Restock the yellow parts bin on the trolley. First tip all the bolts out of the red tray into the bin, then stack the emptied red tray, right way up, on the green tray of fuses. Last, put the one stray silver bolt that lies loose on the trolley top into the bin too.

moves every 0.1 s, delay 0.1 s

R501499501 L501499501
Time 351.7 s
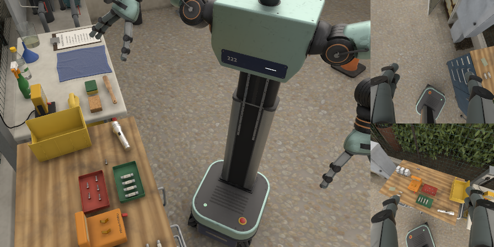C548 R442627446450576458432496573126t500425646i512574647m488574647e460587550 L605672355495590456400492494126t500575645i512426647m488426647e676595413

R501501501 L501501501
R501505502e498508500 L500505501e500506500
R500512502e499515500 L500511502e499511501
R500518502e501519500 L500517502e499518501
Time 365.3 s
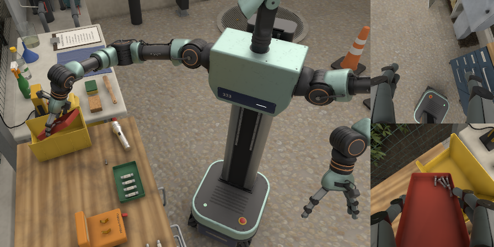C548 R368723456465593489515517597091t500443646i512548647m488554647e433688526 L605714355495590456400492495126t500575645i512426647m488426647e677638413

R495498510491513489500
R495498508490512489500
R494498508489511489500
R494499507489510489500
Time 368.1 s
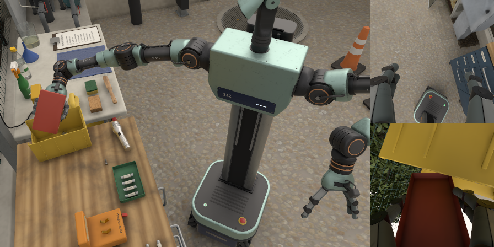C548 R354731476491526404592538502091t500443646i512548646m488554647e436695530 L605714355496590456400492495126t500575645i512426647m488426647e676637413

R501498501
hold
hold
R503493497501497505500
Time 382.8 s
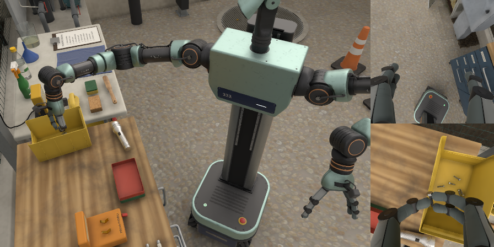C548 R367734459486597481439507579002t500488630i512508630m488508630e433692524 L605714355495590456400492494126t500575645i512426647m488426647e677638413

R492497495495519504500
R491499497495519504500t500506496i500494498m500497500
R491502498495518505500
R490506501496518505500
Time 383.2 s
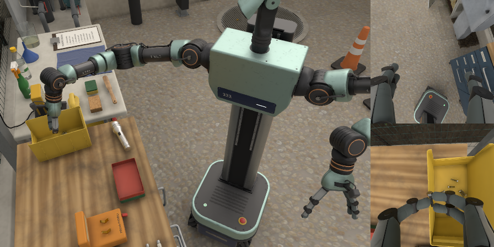C548 R363733457475595480462510592002t500488630i512507631m488508630e433692524 L605714355495590456400492494126t500575645i512426647m488426647e677638413

R489508504497517505500
R489511507498515505500
R490511509499512505500
R494507507500507503500
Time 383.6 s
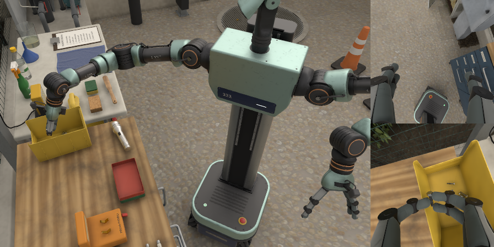C548 R358738459464592483484512598002t500488630i512507631m488508631e434692526 L605714355495590456400492494126t500575645i512426647m488426647e677638413

R498502503
hold
hold
hold
hold
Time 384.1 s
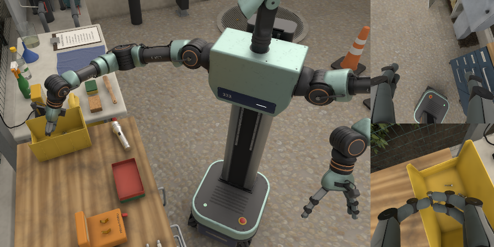C548 R356739460461591485487511599002t500488630i512507631m488508631e434693526 L605714355495590456400492494126t500575645i512426647m488426647e677638413

hold
R502498501
hold
R502499501
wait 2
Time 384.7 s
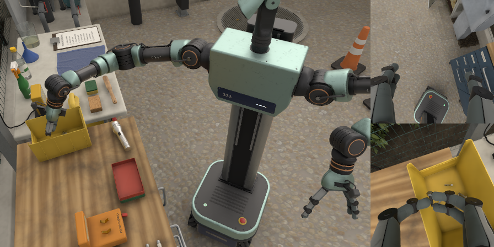C548 R357739460461591485487511599002t500488630i512507631m488508631e434693526 L605714355495590456400492494126t500575645i512426647m488426647e677638413

R496505507500504501500
R491512512500508503500
R489518515499512503500
R488520516497514503500
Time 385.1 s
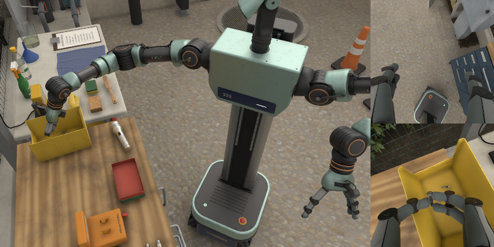C548 R354743463458590488495511599002t500488630i512507631m488508631e434694526 L605714355495590456400492494126t500575645i512426647m488426647e677638413

R490519513494514503500
R494515509492514502500
R497512505491514502500
R500510501491514502500
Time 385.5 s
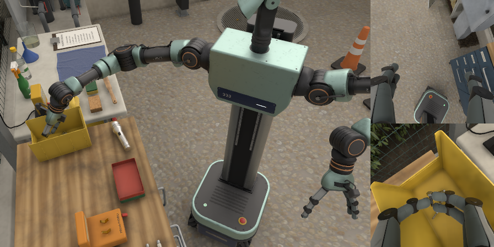C548 R349751467453588489516520597002t500488630i512507631m488508631e435695528 L605714355495590456400492494126t500575645i512426647m488426647e677638413

R504511500492514503500
R507513502493514504500
R509517506497512506500
R511518509500509508500
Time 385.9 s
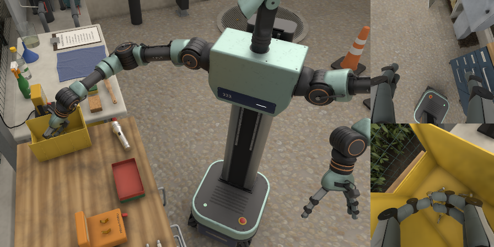C548 R351757468446584490533532589002t500488630i512507631m488508631e436695530 L605714355495590456400492495126t500575645i512426647m488426647e677638413

R511516510503506508500
R509510510504502507500
R505505506
R502501502501500501500
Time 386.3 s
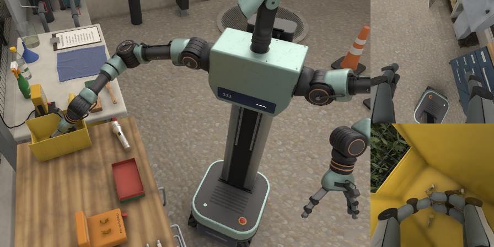C548 R354763472437578497536532588002t500488630i512507631m488508631e437695534 L605714355495590456400492495126t500575645i512426647m488426647e676638413

R501499501
hold
Ri500495498m500497498
Rt500505496i500497498m500498498
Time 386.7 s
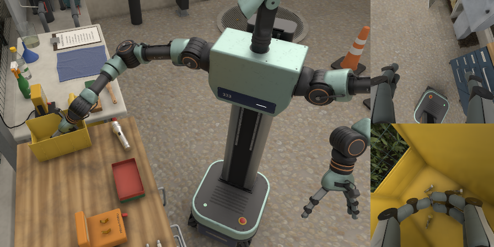C548 R354763472437578498536532588002t500488630i512507631m488508631e438695534 L605714355496590456400492494126t500575645i512426647m488426647e676637413

Rt500502499i500499499m500499499
Rt500499500i500501500m500501500
Rt500497500i500502500m500502500
Rt500496500i500503500m500504500
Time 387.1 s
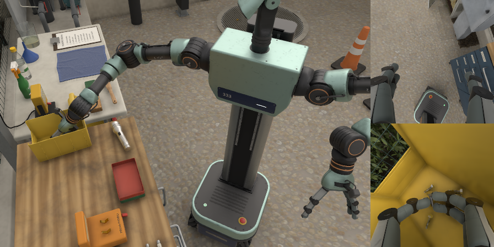C548 R354763472437578498536532588003t500488630i512508631m488509631e437695534 L605714355495590456400492494126t500575645i512426647m488426647e676638413

Rt500494500i500508500m500507500
Rt500496500m500507500
hold
hold
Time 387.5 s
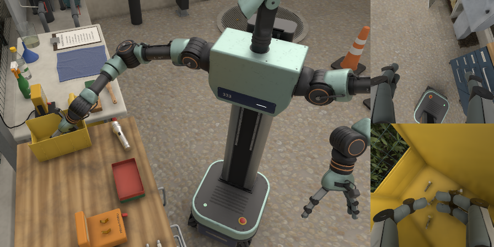C548 R354763472437578498536532588015t500482630i512515631m488515630e437695534 L605714355495590456400492494126t500575645i512426647m488426647e677638413

hold
R501497501
R500489500501502501500
R501479499502505502500
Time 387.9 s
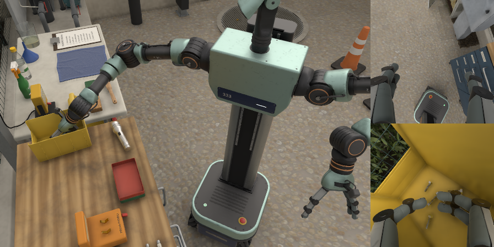C548 R354762472437578498536531588017t500482630i512516631m488517631e437695534 L605714355495590456400492494126t500575645i512426647m488426647e677638413

R503469497503507504500
R506462496505507505500
R510457496506508505500
R513455496507508506500
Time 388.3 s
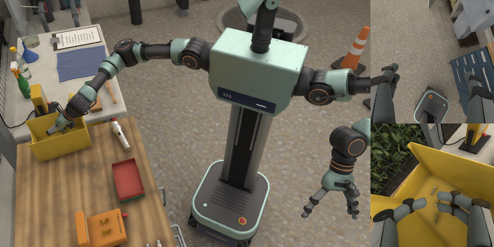C548 R355749471433574508543529586017t500482630i512516631m488517631e436692533 L605714355496590456400492494126t500575645i512426647m488426647e676637413

R517455496507506507500
R519458496506504506500
R521460497506504506500
R522465499505504506500
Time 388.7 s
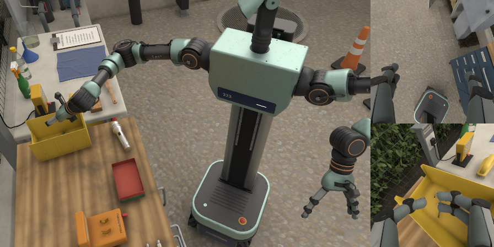C548 R362730469428566521547525584017t500482630i512516631m488517631e435692530 L605714355496590456400492494126t500575645i512426647m488426647e676637413

R519472500504503506500
R514478502503502504500
R508488502
R503495502
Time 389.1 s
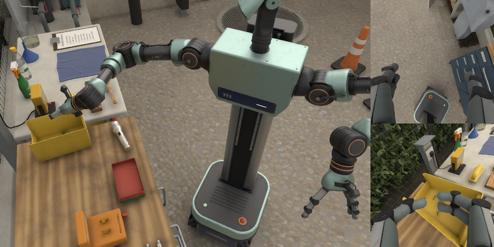C548 R369719468425560527549524584017t500482630i512516631m488517631e435692529 L605714355495590456400492494126t500575645i512426647m488426647e677638413

hold
hold
hold
hold
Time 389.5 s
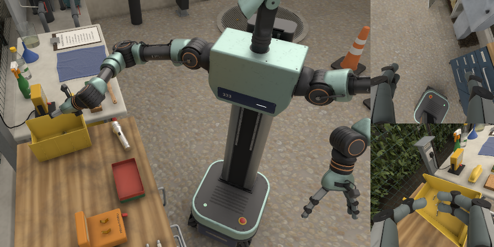C548 R369719468425560527549524584017t500482630i512516631m488517631e434692529 L605714355495590456400492494126t500575645i512426647m488426647e677638413

hold
hold
hold
hold
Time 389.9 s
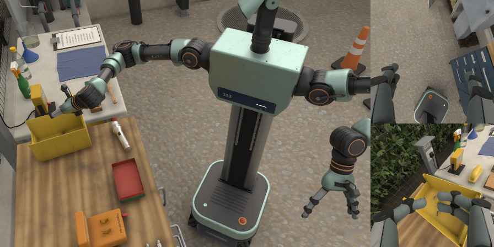C548 R369719468425560527549524584017t500482630i512516631m488517631e434692529 L605714355495590456400492494126t500575645i512426647m488426647e677638413

done
